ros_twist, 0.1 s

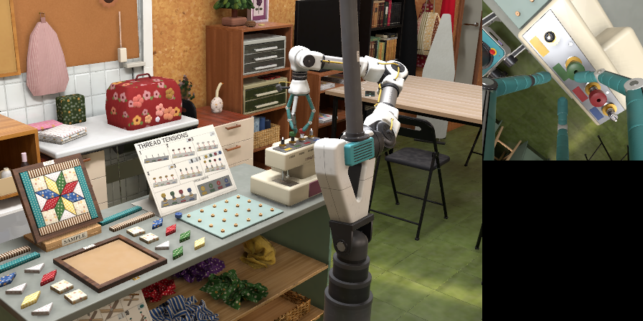R 474 -290 1064, 0 -1 -100, 35 -94 1, 37, tips 0 -25 200, 21 13 199, -21 12 199. Base. Camera -963 1562 1717, 65 -69 -32, -72 -69 1

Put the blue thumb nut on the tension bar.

twist: {linear: {x: -0.082, y: 0.220, z: 0.006}, angular: {x: 0.03, y: 0.06, z: 0.59}}
gripper: {position: 0.036}
thumb: {thumb_x: 0.000, thumb_y: 0.000, thumb_z: 0.000}
index: {index_x: 0.000, index_y: 0.000, index_z: 0.000}
middle: {middle_x: 0.000, middle_y: 0.000, middle_z: 0.000}
cmd_vel: {linear: {x: 0.000, y: 0.000}, angular: {z: 0.00}}
